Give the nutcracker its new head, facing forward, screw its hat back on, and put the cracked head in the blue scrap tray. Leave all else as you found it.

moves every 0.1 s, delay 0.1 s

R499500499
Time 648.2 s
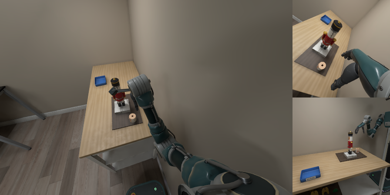C546 R481607346500600499477501597096t515488623i521606624m504606625r487607622l472604602e522623289

B500502499
R499499498 B500507497
B500514494
B500521492
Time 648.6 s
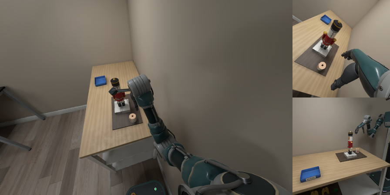C546 R480606346500600499477501597096t515488623i521606624m504606625r487607622l472604602e520623288

B500528489
B499535487
B499541484
B500546482
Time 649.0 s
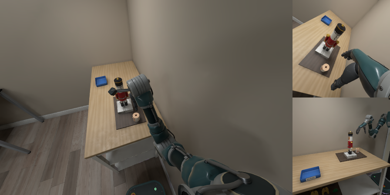C546 R480606346500600499477501597096t515488623i521606624m504606625r487607622l472604602e521623288

B501550479
B500555478
B500559476
B500563475
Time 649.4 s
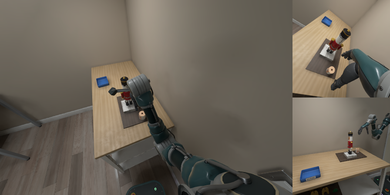C546 R480607346500600499477501597096t515488623i521606624m504606625r487607622l472604602e523623289

B501565474
B500567474
B500568473
R500500499 B500568473
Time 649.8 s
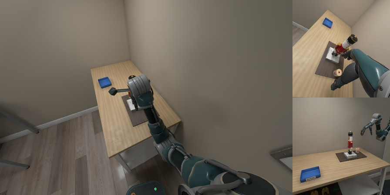C546 R480607346500600499477501597096t515488623i521606624m504606625r487607622l472604602e524623290

B501568473
B501567473
B501565473
B500562475
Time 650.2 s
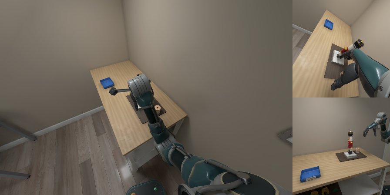C546 R481607346500600499477501597096t515488623i521606624m504606625r487607622l472604602e525623290

B500559476
B500556478
B500551479
B500546482
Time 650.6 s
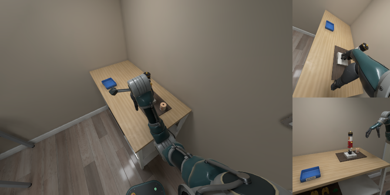C546 R481607346500600499477501597096t515488623i521606624m504606625r487607622l472604602e524623290

B500541484
B500535486
B500528488
B500521491
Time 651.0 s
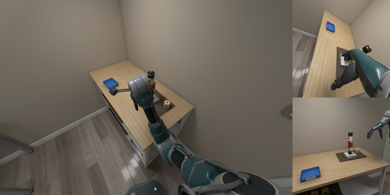C546 R481607346500600499477501597096t515488623i521606624m504606625r487607622l472604602e524623289

B499515494
B499508497
B501504499
B505504498
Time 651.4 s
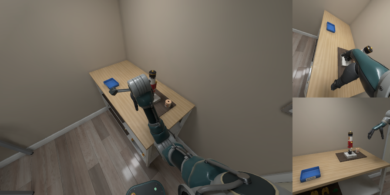C546 R481607346500600499477501597096t515488623i521606624m504606625r487607622l472604602e522623289

B511510494
B517516490
B523522488
B528527485
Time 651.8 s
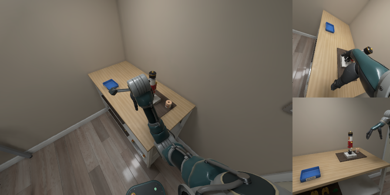C546 R480607347500600499477501597096t515488623i521606624m504606625r487607622l472604602e522623288

B533531482
B537534480
B541538478
B544541476
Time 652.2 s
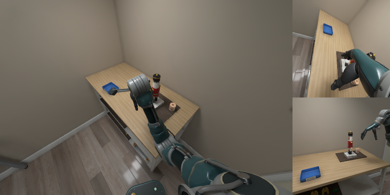C546 R480607347500600499477501597096t515488623i521606624m504606625r487607622l472604602e523623288

B547544474
B550546473
B552547472
B553548471
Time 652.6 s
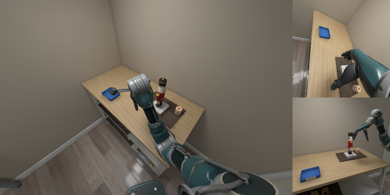C546 R480607346500600499477501597096t515488623i521606624m504606625r487607622l472604602e524623287

B553549471
B553549471
B552548471
B551546472
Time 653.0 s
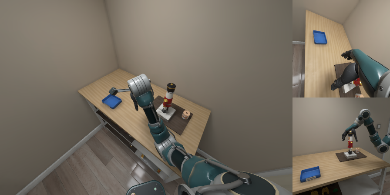C546 R481607346500600499477501597096t515488623i521606624m504606625r487607622l472604602e524623287

B549544474
B546542475
B542540477
B538536479
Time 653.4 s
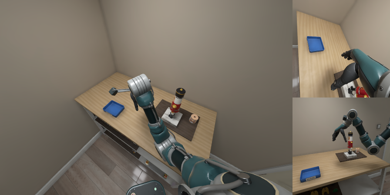C546 R481607346500600499477501597096t515488623i521606624m504606625r487607622l472604602e524623287

B534532481
B529527483
B524523487
B519518490
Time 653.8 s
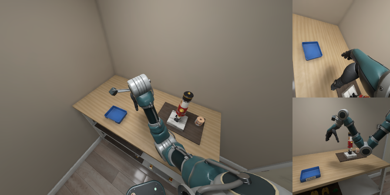C546 R481607346500600499477501597096t515488623i521606624m504606625r487607622l472604602e524623287

B513513493
B507507495
hold
hold
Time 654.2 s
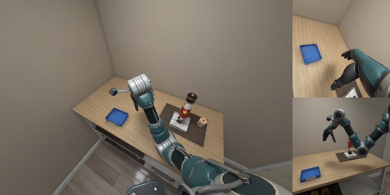C546 R481607346500600499477501597096t515488623i521606624m504606625r487607622l472604602e523623288

hold
hold
hold
hold
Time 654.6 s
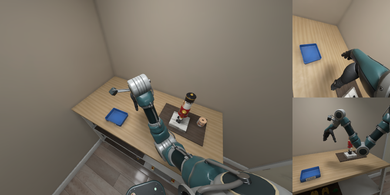C546 R481607346500600499477501597096t515488623i521606624m504606625r487607622l472604602e522623289

hold
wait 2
Ri501500500r500495501
Rm501500500r500472499l501485506
Ri502500500m502500500r501440477l505454502
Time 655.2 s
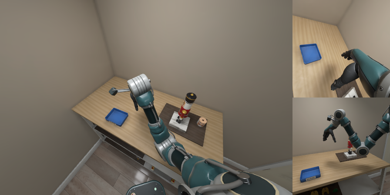C546 R481607346500600499477501597096t515488623i521606624m504606625r487606622l472604602e522623289

Rr502442452l507437477
Rr505467448l506454454
Rr502493469l504483460
Rl501499481
